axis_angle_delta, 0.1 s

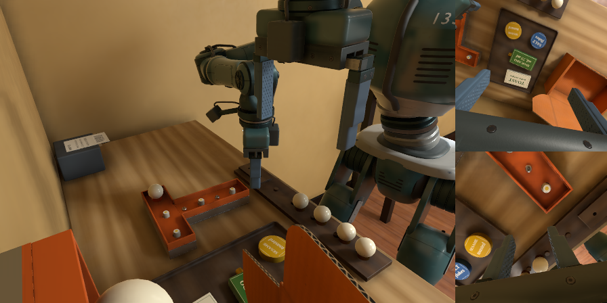R 406 -125 97, 1 -1 -100, -68 -74 0, 46. L 509 62 307, 0 0 -100, 0 100 0, 110. Base. Camera 784 272 452, -54 -70 -48, -78 63 -4

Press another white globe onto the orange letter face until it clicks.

right position: -4.0 3.9 -0.3; rotation: 0.41 0.89 0.20 0.2
left position: 0.0 0.0 0.0
base: 0.0 0.0 0.0
